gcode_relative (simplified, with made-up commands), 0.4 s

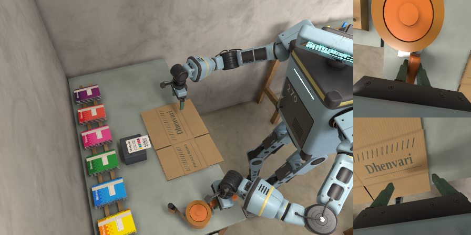R 566 -295 99, -1 0 -100, 20 -98 0, 100. L 500 289 60, 17 2 -98, 11 -99 0, 22. Base. Camera 770 656 1211, -13 -60 -79, -99 17 3

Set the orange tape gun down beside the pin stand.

T2 G91 G1 X-1.1 Y-0.6 Z-36.1 A0.0 B0.0 C0.0 S0.0
